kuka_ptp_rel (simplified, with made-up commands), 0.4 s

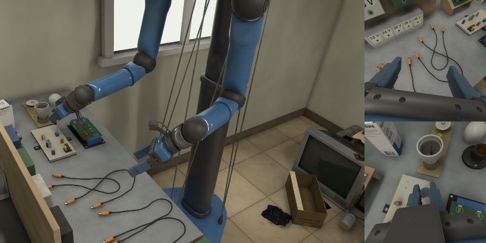R joints -7 5 82 -44 -79 83, 512 -316 74, 24 -66 -71, -94 -35 1, 21. L joints 19 -11 113 43 -75 110, 481 198 170, 59 -50 -64, -72 -68 -13, 94. Torso joints 832. Base. Camera 1019 887 901, -61 -58 -54, -73 67 11

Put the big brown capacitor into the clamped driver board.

R: PTP_REL {A1 3.81, A2 -13.07, A3 13.75, A4 10.28, A5 21.22, A6 -28.94}
R: GRIP(16.9)
L: PTP_REL {A1 0.05, A2 0.02, A3 -0.04, A4 0.03, A5 -0.02, A6 -0.04}
